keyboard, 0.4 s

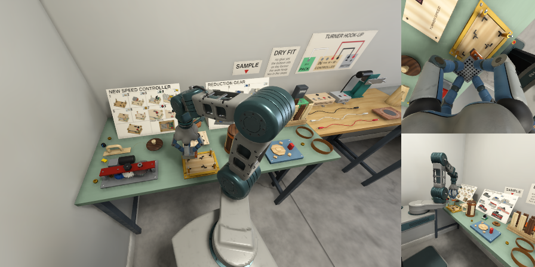R -60 558 441, 0 100 0, 2 0 -100, 33, tips 0 -25 154, 29 0 155, 0 26 155, -27 0 155. Base. Camera 699, 0 71 70, 100 0 0

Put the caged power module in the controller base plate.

> d19 f17 q7 x16
